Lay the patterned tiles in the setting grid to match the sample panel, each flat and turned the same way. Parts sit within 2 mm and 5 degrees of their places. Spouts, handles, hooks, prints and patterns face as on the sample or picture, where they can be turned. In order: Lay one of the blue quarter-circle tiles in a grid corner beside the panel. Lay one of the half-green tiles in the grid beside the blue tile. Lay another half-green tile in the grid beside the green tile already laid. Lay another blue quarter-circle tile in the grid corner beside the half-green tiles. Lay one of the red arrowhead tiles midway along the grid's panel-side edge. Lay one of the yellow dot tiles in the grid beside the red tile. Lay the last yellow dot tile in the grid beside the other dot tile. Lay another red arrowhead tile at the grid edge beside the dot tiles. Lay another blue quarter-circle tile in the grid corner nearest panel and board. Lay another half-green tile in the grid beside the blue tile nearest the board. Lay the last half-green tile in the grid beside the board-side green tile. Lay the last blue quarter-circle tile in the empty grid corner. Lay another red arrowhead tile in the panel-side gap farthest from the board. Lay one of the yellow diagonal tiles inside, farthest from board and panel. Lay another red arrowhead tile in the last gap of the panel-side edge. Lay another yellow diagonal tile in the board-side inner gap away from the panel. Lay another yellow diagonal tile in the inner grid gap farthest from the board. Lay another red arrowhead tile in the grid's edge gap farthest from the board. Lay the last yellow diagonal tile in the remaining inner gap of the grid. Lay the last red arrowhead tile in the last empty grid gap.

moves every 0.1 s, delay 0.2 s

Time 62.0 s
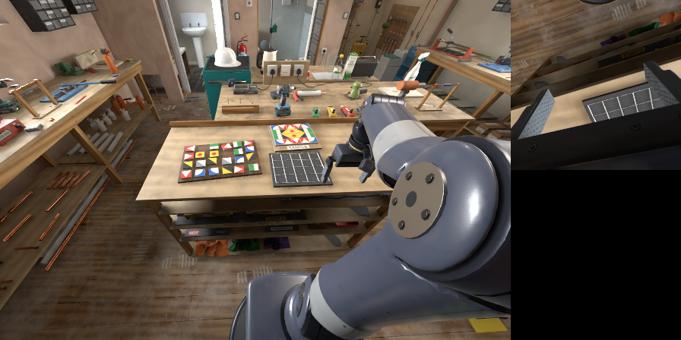C546 R569606340500600499400500500110e540526265

hold
B502503500
B509510500
B518519500
B526528500
B532536500
B537541501
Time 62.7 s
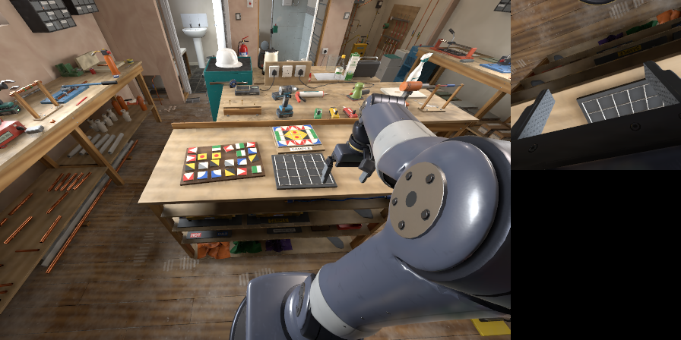C546 R569606340500600499400500500110e539526266

B541545501
B542546500
B541545500
B538542500
B534538500
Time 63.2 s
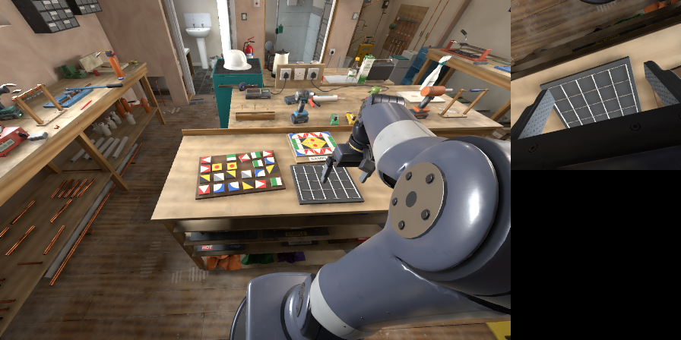C546 R569606340500600499400500500110e543526263

B528531500
B520523501
B512514501
hold
hold
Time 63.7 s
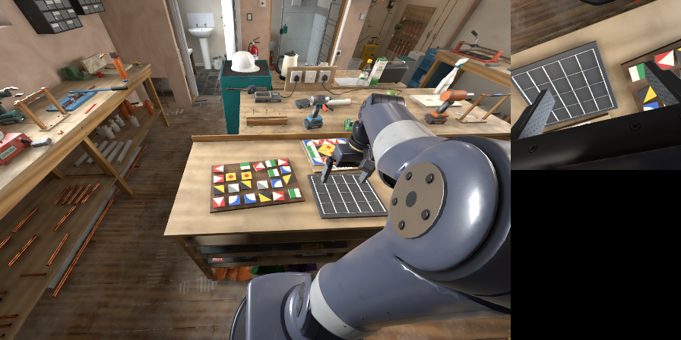C546 R569606340500600499400500500110e541526264

R496503500 B500500500
R488507502500499500494
R481511504500498500500
R475515505500498500494
R469519506
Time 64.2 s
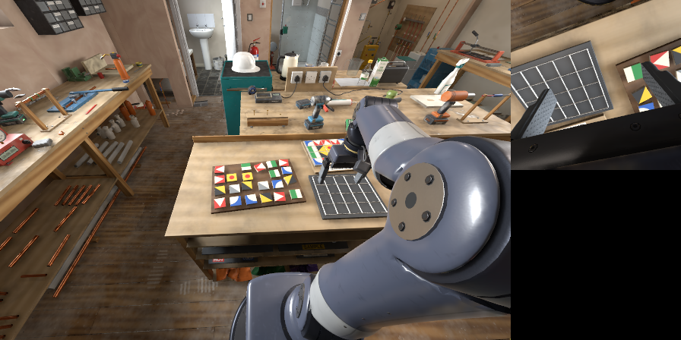C546 R565609341500600499400500498104e540526266

R465521507500498500494
R461523508
R459524508501498501494
R457525508
R457525508500498501494
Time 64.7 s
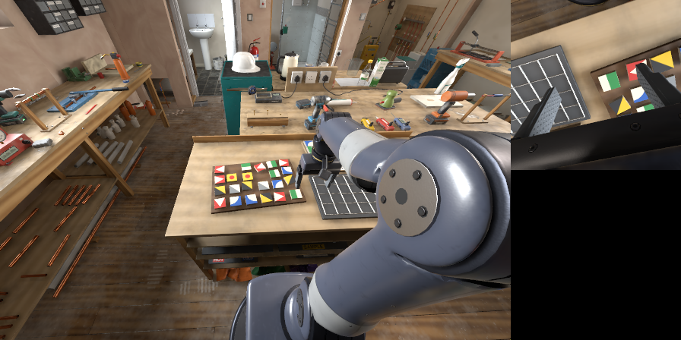C546 R547620345501600499400501496089e540526269

R457524508500498501500
R457524508500498501495
R457524509
R457523509501498501494
R457522508
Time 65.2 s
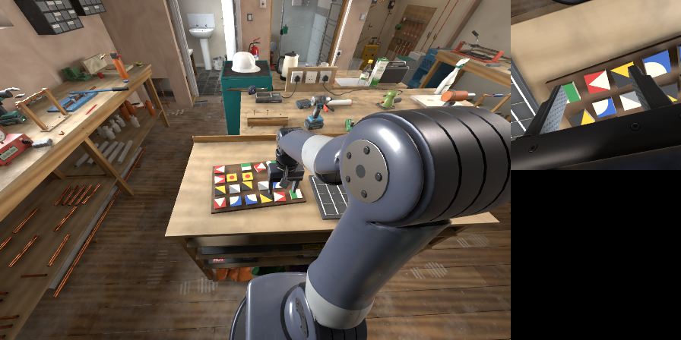C546 R524634350501600499400501492076e536527280

R456521508500498501494
R455521509
R456518509500498501494
R456513509
R459508508501498501500
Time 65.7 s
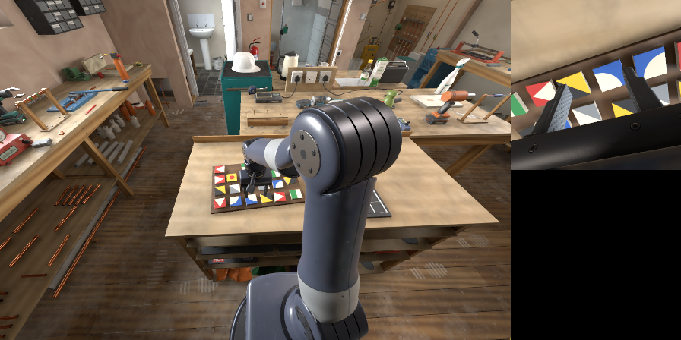C546 R499646355500600499401500489060e526532294

R465508506
R473510505500498501500
R483511503
R493510501500499500500
R499506500
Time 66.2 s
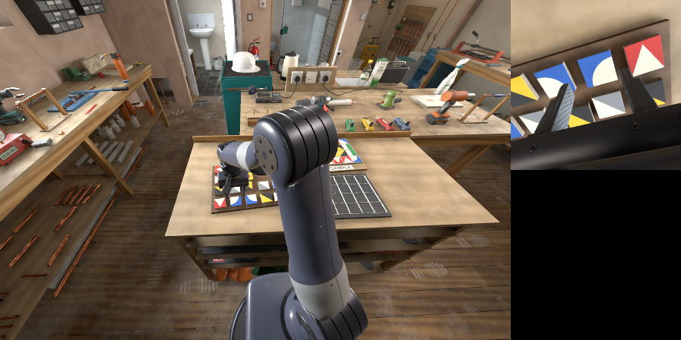C546 R480652359500600500401500485058e515539302

hold
hold
hold
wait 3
R502499499
hold
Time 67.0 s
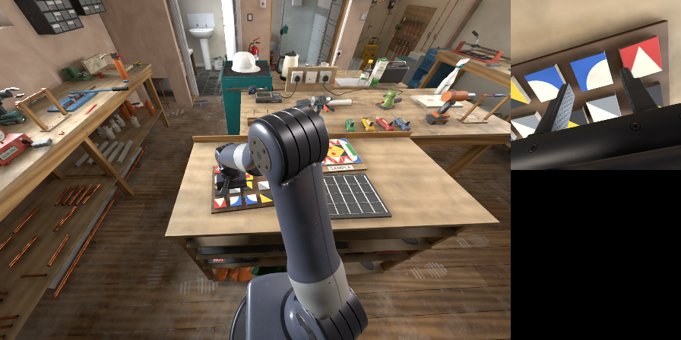C546 R479654359500600500401500485058e513541304

hold
hold
R502504500
R503510500
R504514500
R504515500
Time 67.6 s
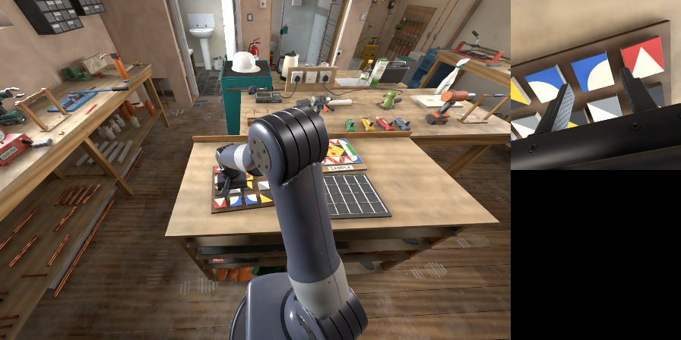C546 R480655359500600500401500485058e513541305

R503512500501500500500
R501508499
R501505499
R501503500
hold
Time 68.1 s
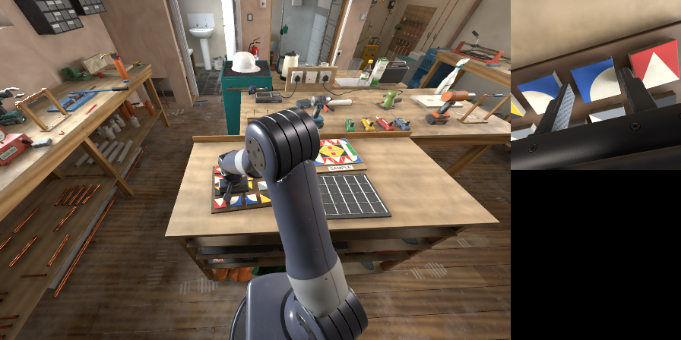C546 R481662359500600500401500485058e511543308

hold
R501499499500500501485
hold
hold
hold
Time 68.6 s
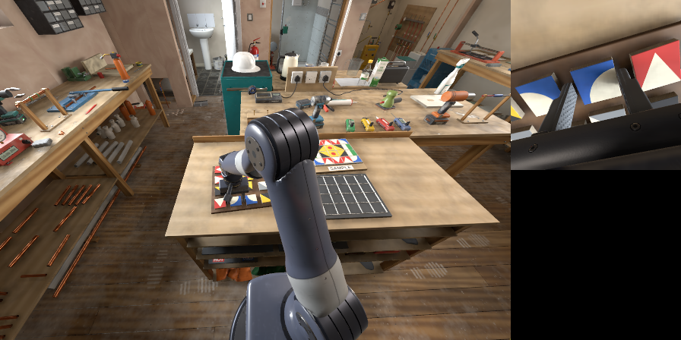C546 R481663359499600500401500485048e511543308

hold
R500499499500500500494
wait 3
R502492500
R505485500500499500500
R512480502500496500500
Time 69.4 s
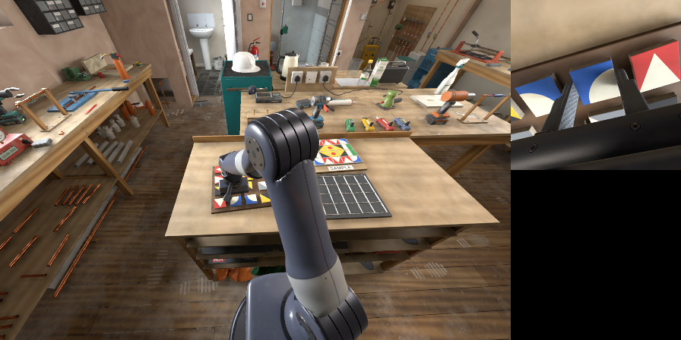C546 R481662359500600500401500485047e511543308

R521479504500493500500
R534484506500490500500
R544491508500488499500
R550496510501487499500
R553498511501487500500
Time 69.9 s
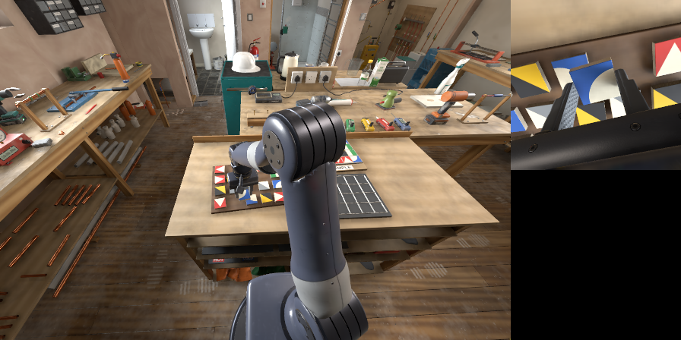C546 R492653361499600500404499473047e518539304

R554498511500487500500
R555498511500487499500
R554498511500487499500
R553497511501486499500
R555497511501486499500
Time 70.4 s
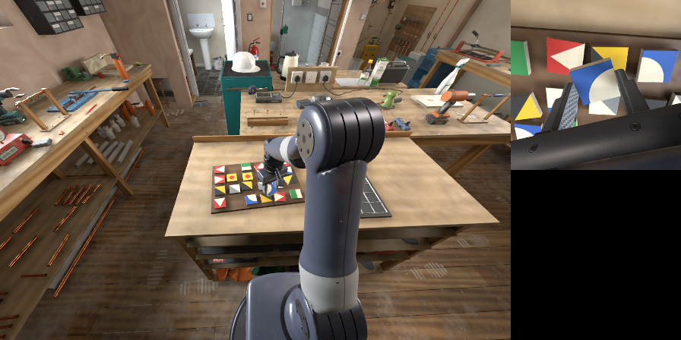C546 R521652367499600500413499450047e530537305

R554498510500487499500
R554498511500487499500
R553498511500487499500
R554498511500486500500
R554498510500486500500
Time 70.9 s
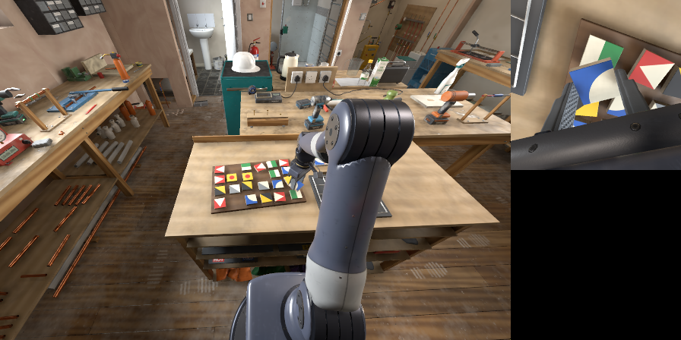C546 R550651373499600500429500430047e542539308

R554497510501487499500
R553497510501487499500
R554498511500486499500
R553498511500487499500
R553498510500487500500
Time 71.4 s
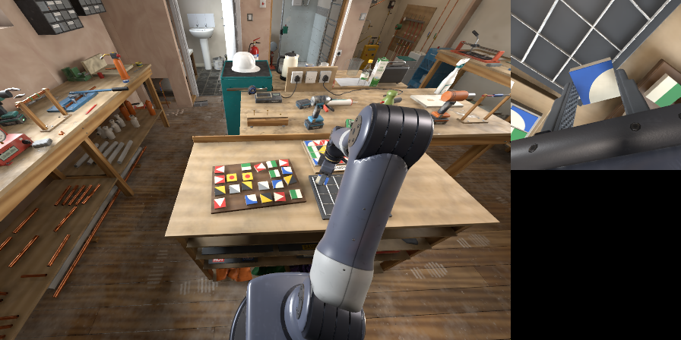C546 R579650379499600500449500414047e555543313

R553498510500487500500
R552498510500487499500
R552498510500486499500
R550499509501486499500
R547500509501487500500
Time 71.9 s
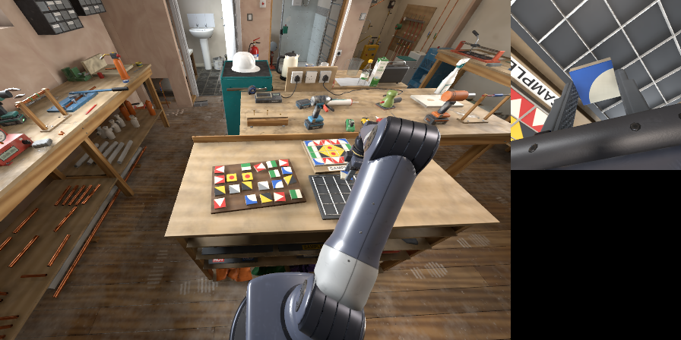C546 R611649386499600499475499403047e573556320

R539503507500487500500
R532507506500487499500
R519510503500489499500
R509510501501492500500
R503506500501496500500
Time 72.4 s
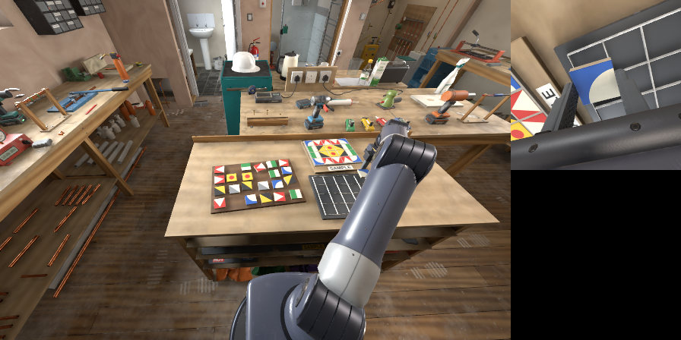C546 R630653390499600499499499400047e584569325

hold
hold
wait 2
R499499499
R497499499
hold
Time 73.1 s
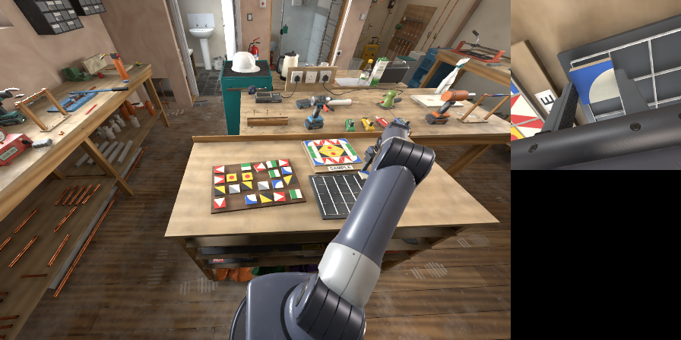C546 R631654390499600500503500400047e584570325

hold
hold
R499503500
R498507501
R497509501499499500500
R498509500
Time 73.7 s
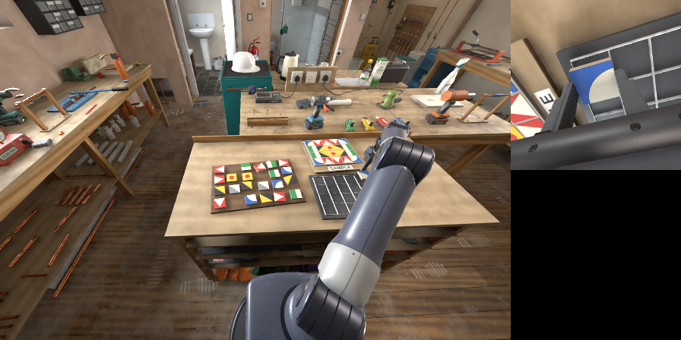C546 R630656390499600500503500400047e584571326

R499508499500500500500
R499507499
R499506499
R500504499
R500502499
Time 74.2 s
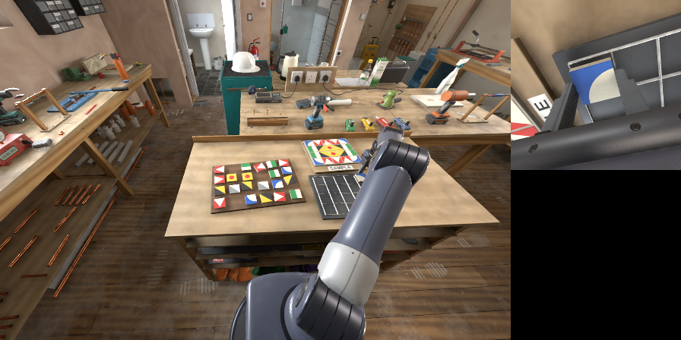C546 R630660391499600499503499400047e584573327

R500503499
hold
hold
hold
R500497499
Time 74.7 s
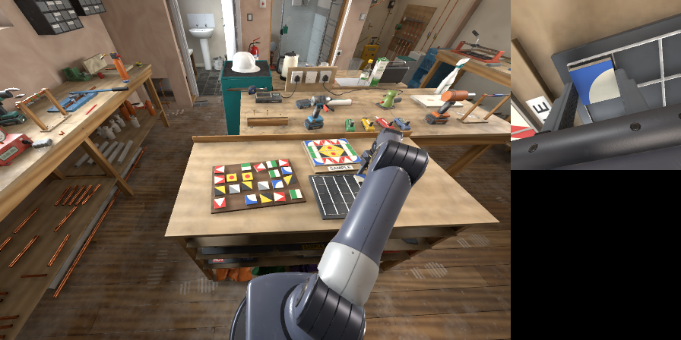C546 R630661391498600499503499400047e585573327

R500491499
R499482499
R499479499
R500486499
R500496499
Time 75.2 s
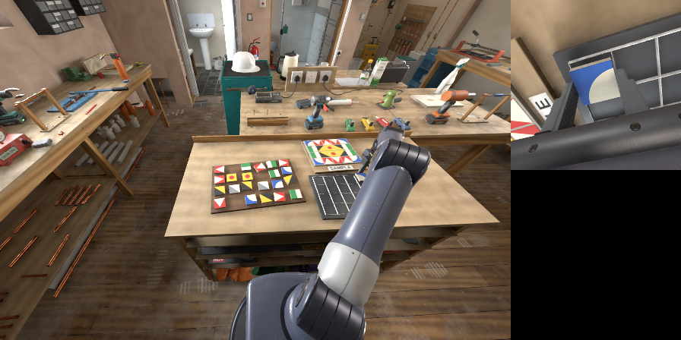C546 R630658391499600499503499400047e584572326

R500505499
R499508499
R499505499
hold
hold
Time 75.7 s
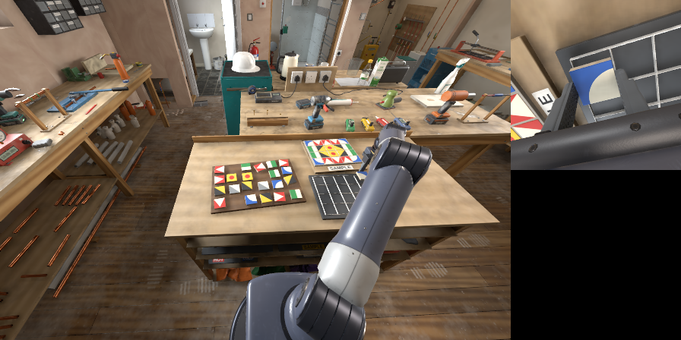C546 R630657391499600499503499400047e584571326

R500503499500500499500
R501508499500500498500
R500509499
R500507499
R500505499
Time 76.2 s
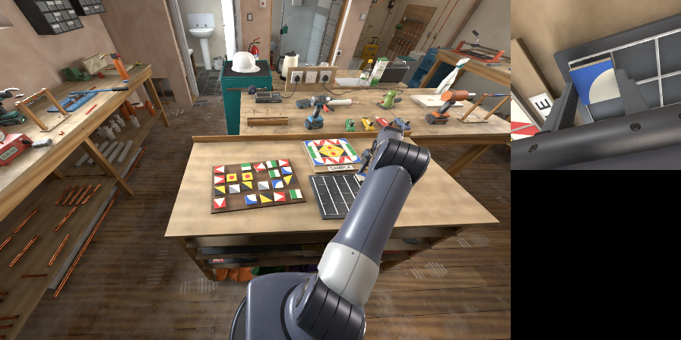C546 R630659391500600499503499400047e584572327

R500504499
R500502499
R499501499
R499500499
hold
